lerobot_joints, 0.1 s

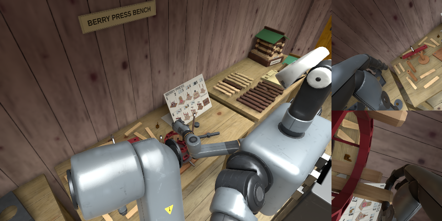R joints 13 12 -49 81 -69 -70 29, 577 -111 209, 50 -81 -31, 87 46 21, 10, tips 18 27 108, 25 63 109, 6 45 63, -14 44 56. L joints -38 72 102 124 111 -113 16, 239 481 655, 0 0 -100, -100 0 0, 96, tips 17 13 122, 29 -106 123, 6 -107 125, -18 -107 121. Torso joints 882. Base. Camera -5 522 1057, 57 -49 -66, -66 -75 -1
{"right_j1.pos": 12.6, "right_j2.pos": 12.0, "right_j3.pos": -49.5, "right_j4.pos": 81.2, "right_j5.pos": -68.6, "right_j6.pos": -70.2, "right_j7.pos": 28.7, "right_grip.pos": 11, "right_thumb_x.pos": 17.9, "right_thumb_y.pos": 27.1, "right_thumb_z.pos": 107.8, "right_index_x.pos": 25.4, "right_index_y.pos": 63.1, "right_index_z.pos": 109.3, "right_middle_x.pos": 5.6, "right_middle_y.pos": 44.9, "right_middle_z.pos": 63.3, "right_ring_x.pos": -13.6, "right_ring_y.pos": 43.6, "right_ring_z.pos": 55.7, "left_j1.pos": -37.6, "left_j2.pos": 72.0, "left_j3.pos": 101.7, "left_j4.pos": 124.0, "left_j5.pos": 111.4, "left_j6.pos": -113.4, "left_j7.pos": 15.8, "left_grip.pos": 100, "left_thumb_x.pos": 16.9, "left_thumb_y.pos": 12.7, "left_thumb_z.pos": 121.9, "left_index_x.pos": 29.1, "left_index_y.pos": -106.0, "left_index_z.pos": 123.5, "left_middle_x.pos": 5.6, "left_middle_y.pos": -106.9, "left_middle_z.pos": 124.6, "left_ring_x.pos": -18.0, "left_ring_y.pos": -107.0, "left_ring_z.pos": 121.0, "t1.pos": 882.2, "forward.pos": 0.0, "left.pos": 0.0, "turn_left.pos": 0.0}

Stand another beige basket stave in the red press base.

{"right_j1.pos": 12.7, "right_j2.pos": 11.9, "right_j3.pos": -49.9, "right_j4.pos": 79.2, "right_j5.pos": -69.1, "right_j6.pos": -69.8, "right_j7.pos": 30.8, "right_grip.pos": 0, "right_thumb_x.pos": 19.4, "right_thumb_y.pos": 35.2, "right_thumb_z.pos": 104.7, "right_index_x.pos": 24.4, "right_index_y.pos": 53.1, "right_index_z.pos": 103.3, "right_middle_x.pos": 5.6, "right_middle_y.pos": 44.9, "right_middle_z.pos": 63.4, "right_ring_x.pos": -13.5, "right_ring_y.pos": 43.1, "right_ring_z.pos": 56.1, "left_j1.pos": -37.5, "left_j2.pos": 72.0, "left_j3.pos": 101.8, "left_j4.pos": 124.0, "left_j5.pos": 111.4, "left_j6.pos": -113.4, "left_j7.pos": 15.9, "left_grip.pos": 100, "left_thumb_x.pos": 16.9, "left_thumb_y.pos": 12.7, "left_thumb_z.pos": 121.9, "left_index_x.pos": 29.1, "left_index_y.pos": -106.0, "left_index_z.pos": 123.5, "left_middle_x.pos": 5.6, "left_middle_y.pos": -106.9, "left_middle_z.pos": 124.6, "left_ring_x.pos": -18.0, "left_ring_y.pos": -107.0, "left_ring_z.pos": 121.0, "t1.pos": 882.2, "forward.pos": -0.1, "left.pos": 0.0, "turn_left.pos": 0.0}
